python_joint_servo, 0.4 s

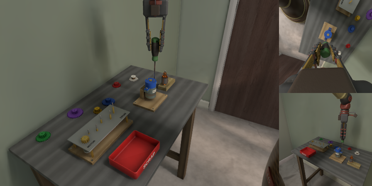R joints 32 28 24 68 0 60 -132, 616 -361 261, 0 0 -100, 98 18 0, 33. Torso joints 260. Camera 440 419 550, 26 -80 -55, -96 -29 -3
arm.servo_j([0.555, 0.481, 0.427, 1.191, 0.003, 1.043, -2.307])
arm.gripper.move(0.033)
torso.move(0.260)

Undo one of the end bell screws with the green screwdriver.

arm.servo_j([0.557, 0.484, 0.425, 1.189, 0.003, 1.041, -2.921])
arm.gripper.move(0.000)
